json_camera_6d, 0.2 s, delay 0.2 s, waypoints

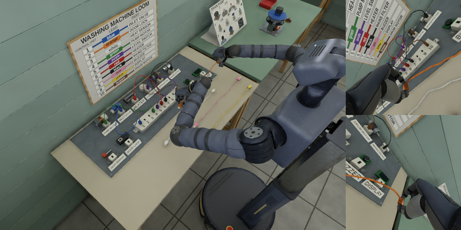R 299 -351 1539, 18 31 93, -74 -58 34, 5, tips 15 33 124, 16 60 125, 6 45 63, -11 42 56, -22 42 50. L 48 -67 1341, -17 76 63, 78 50 -39, 5, tips 13 -32 125, 16 -59 126, 6 -45 62, -10 -43 56, -22 -42 50. Base. Camera 1194, 3 -58 -81
{"right": {"position": [0.299, -0.351, 1.539], "rotation": [-0.646, 0.753, -0.120, -0.740, -0.582, 0.337], "gripper": 0.005, "thumb": [0.015, 0.033, 0.124], "index": [0.016, 0.060, 0.125], "middle": [0.006, 0.045, 0.063], "ring": [-0.011, 0.042, 0.056], "little": [-0.022, 0.042, 0.050]}, "left": {"position": [0.048, -0.067, 1.341], "rotation": [0.605, -0.423, 0.675, 0.778, 0.496, -0.386], "gripper": 0.005, "thumb": [0.013, -0.032, 0.125], "index": [0.016, -0.059, 0.126], "middle": [0.006, -0.045, 0.062], "ring": [-0.010, -0.043, 0.056], "little": [-0.022, -0.042, 0.050]}, "base": [0.000, 0.000, 0.000]}

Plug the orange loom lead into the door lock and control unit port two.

{"right": {"position": [0.249, -0.303, 1.503], "rotation": [-0.716, 0.605, -0.348, -0.698, -0.617, 0.362], "gripper": 0.000, "thumb": [0.017, 0.050, 0.118], "index": [0.019, 0.042, 0.119], "middle": [0.006, 0.044, 0.063], "ring": [-0.011, 0.043, 0.056], "little": [-0.021, 0.041, 0.052]}, "left": {"position": [0.008, -0.041, 1.309], "rotation": [0.648, -0.617, 0.447, 0.761, 0.500, -0.413], "gripper": 0.000, "thumb": [0.016, -0.050, 0.119], "index": [0.019, -0.042, 0.119], "middle": [0.006, -0.045, 0.062], "ring": [-0.011, -0.042, 0.056], "little": [-0.022, -0.041, 0.051]}, "base": [0.000, 0.000, -0.001]}
